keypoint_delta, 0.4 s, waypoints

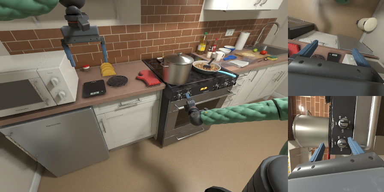R 331 563 690, 4 6 100, 30 95 -7, 75. L -216 174 452, 0 100 0, -93 0 -36, 110. Camera 1454, 0 61 79, 100 0 0

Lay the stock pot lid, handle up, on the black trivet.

R460375499621529486579532453 L500500499499500501499499501
